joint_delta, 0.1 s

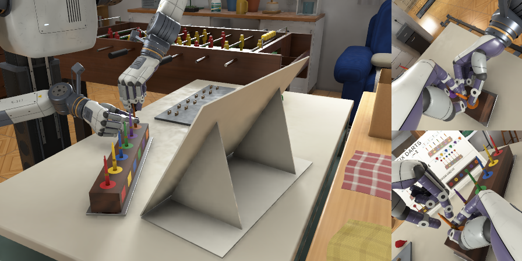R joints -12 21 -47 124 -56 -45 142, 418 -6 73, 62 74 -27, 77 -64 0, 0, tips 15 37 124, 17 54 126, 6 44 67, -10 41 60, -21 40 55. L joints 117 17 -141 112 -23 12 116, 420 -2 109, 0 1 -100, 5 100 1, 4, tips 16 -33 124, 16 -60 125, 7 -44 74, -10 -40 66, -21 -39 59. Torso joints 656. Base. Camera 1148 -628 448, -58 71 -40, 77 63 0

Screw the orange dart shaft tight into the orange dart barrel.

R500500500500500500500501t500505499i500495498m500500500r500500500l500500500 L520487475527523434537501t500500500i500500500m500500500r500500500l500500500
